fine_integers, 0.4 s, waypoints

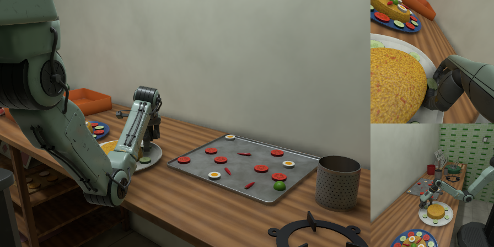R 682 182 12, 0 -1 -100, 84 54 0, 19, tips 22 29 129, 23 82 130, 8 53 85, -13 49 75. Base. Camera -354 -586 547, 82 47 -33, 49 -87 -4
68233,18155,1164,15090,27526,-98,1918,2210,2903,12865,2274,8198,13049,795,5264,8457,-1328,4935,7508,0,0,0

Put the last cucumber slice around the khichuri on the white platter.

68252,18080,700,15116,27521,-51,1812,2205,2959,12832,2278,8032,12996,792,5256,8534,-1327,4888,7576,20,0,5
